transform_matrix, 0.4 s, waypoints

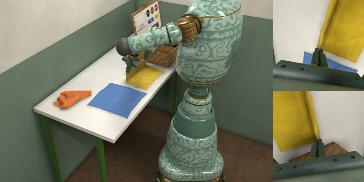R 436 -116 81, 29 -2 -96, 95 -5 29, 3. L 450 105 83, 30 -2 -95, -95 2 -30, 3. Base. Camera -387 1530 1075, 39 -72 -57, -88 -48 0
right matrix: 0.053 0.954 0.294 0.436 0.999 -0.049 -0.024 -0.116 -0.008 0.295 -0.956 0.081; gripper: 0.003
left matrix: -0.023 -0.952 0.305 0.450 -1.000 0.016 -0.024 0.105 0.018 -0.305 -0.952 0.083; gripper: 0.003
base: 0.000 0.000 0.000

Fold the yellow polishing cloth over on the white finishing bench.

right matrix: 0.057 0.920 0.387 0.395 0.998 -0.047 -0.036 -0.111 -0.015 0.389 -0.921 0.083; gripper: 0.005
left matrix: -0.034 -0.919 0.394 0.410 -0.999 0.023 -0.031 0.109 0.019 -0.394 -0.919 0.083; gripper: 0.006
base: 0.000 0.000 0.001
